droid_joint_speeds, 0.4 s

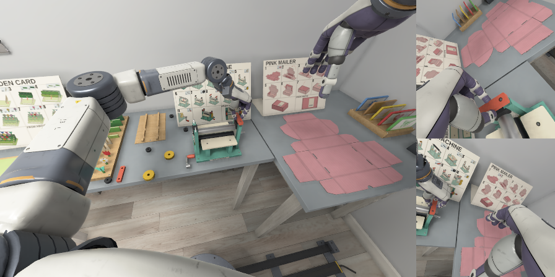R joints 123 42 -80 109 -90 98 -113, 481 -137 405, 0 0 -100, 100 0 0, 96, tips 15 -12 123, 21 106 124, 4 106 125, -13 107 122, -28 104 102. L joints 94 26 -91 79 103 -53 -16, 625 4 168, 2 -4 -100, -41 91 -4, 5, tips 15 -32 124, 16 -59 125, 7 -45 63, -10 -43 56, -22 -42 51. Torso joints 629. Base. Camera 128 18 541, 67 16 -72, 23 -97 0

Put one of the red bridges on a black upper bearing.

[0.00, 0.00, 0.00, 0.00, 0.00, 0.00, 0.00, 0.00, 0.000, 0.000, 0.000, 0.000, 0.000, 0.000, 0.000, 0.000, 0.000, 0.000, 0.000, 0.000, 0.000, 0.000, 0.000, -0.03, 0.01, -0.01, 0.02, -0.03, 0.03, 0.01, 1.00, 0.000, 0.000, 0.000, 0.000, 0.000, 0.000, 0.000, 0.000, 0.000, 0.000, 0.000, 0.000, 0.000, 0.000, 0.000, 0.000, 0.000, 0.000, 0.000]
